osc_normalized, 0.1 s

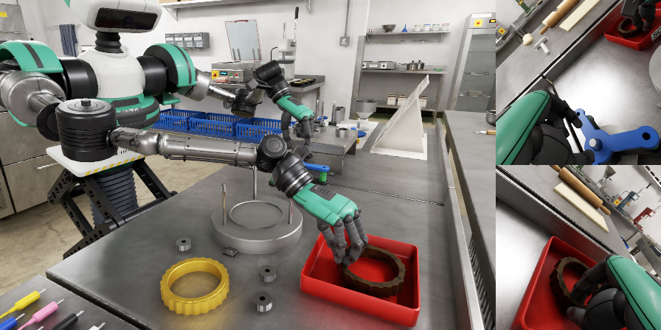R 773 -27 29, 27 0 -96, 96 0 27, 7, tips 14 34 124, 20 55 125, 7 55 124, -12 59 121, -28 52 109. L 536 239 121, 6 -2 -100, -100 4 -6, 20, tips 15 -22 125, 15 -71 126, 7 -43 74, -10 -40 66, -21 -39 60. Base. Camera 905 -506 369, -55 76 -35, 81 58 0

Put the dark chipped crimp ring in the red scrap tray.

[-0.003, 0.000, -0.002, 0.000, 0.000, 0.000, 1.00, 0.000, 0.000, 0.000, 0.000, 0.000, 0.000, -0.006, 0.006, 0.003, 0.000, 0.000, 0.000, 0.000, 0.000, 0.000, 0.000, 0.000, 0.000, 0.000, 0.000, 0.000, 0.58, 0.000, 0.000, 0.000, 0.000, 0.000, 0.000, 0.000, 0.000, 0.000, 0.000, 0.000, 0.000, 0.000, 0.000, 0.000, 0.000, 0.000, 0.000]
